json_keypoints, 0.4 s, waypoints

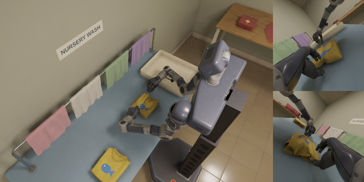R 466 -172 861, 13 59 -80, 18 78 60, 31, tips 15 23 124, 24 70 125, 6 70 125, -10 41 67, -21 39 59. L 438 73 841, 11 -51 -85, -17 83 -52, 36, tips 15 -21 125, 24 -72 125, 6 -72 125, -10 -40 66, -21 -39 60. Base. Camera -16 781 2218, 34 -51 -79, -82 -58 3
{"right": {"points": [450.8, -242.3, 957.2, 461.8, -192.2, 845.8, 471.0, -152.1, 876.6], "thumb": [15.3, 23.3, 124.4], "index": [23.8, 69.8, 125.3], "middle": [6.1, 69.6, 124.9], "ring": [-9.8, 40.6, 66.6], "little": [-21.0, 38.9, 59.4]}, "left": {"points": [425.5, 134.8, 942.9, 433.5, 96.7, 825.9, 443.2, 49.7, 855.5], "thumb": [14.8, -20.7, 124.5], "index": [23.8, -71.9, 125.0], "middle": [6.2, -72.3, 125.0], "ring": [-9.8, -40.0, 65.7], "little": [-21.5, -39.2, 59.7]}, "base": [0.0, 0.0, 0.000]}

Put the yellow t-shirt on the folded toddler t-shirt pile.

{"right": {"points": [413.9, -125.8, 1028.0, 413.2, -127.7, 905.3, 425.9, -78.5, 915.3], "thumb": [15.2, 23.5, 124.4], "index": [24.1, 69.5, 125.9], "middle": [6.1, 70.1, 124.9], "ring": [-9.9, 40.7, 66.6], "little": [-21.6, 38.7, 59.5]}, "left": {"points": [471.2, 112.0, 991.4, 476.9, 89.1, 870.5, 488.4, 39.4, 893.3], "thumb": [14.7, -21.1, 124.5], "index": [23.6, -72.1, 125.0], "middle": [6.1, -72.3, 125.0], "ring": [-9.9, -39.9, 65.7], "little": [-21.3, -39.2, 59.4]}, "base": [0.1, 0.1, -0.001]}
